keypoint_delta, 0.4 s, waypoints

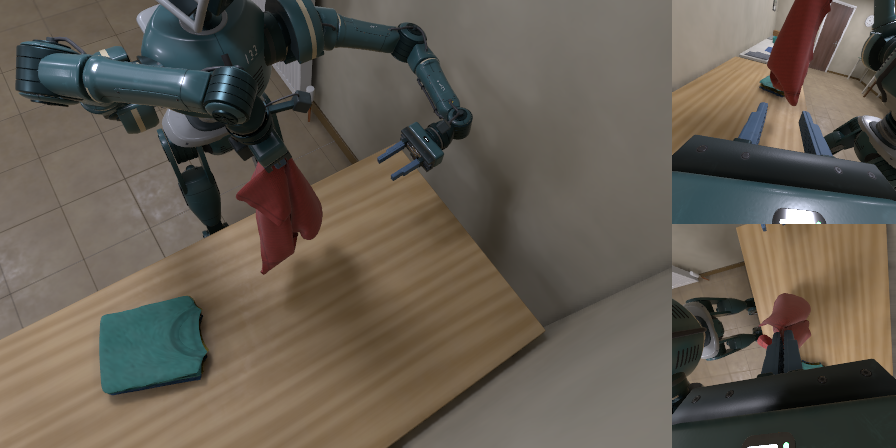R -48 689 458, 26 95 16, 54 0 -84, 3. L 203 911 597, -83 17 -54, -55 0 84, 45. Base. Camera 2010, 7 90 43, 100 -8 0

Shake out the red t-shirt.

R487577519497500504501501496 L500500500 B500500500
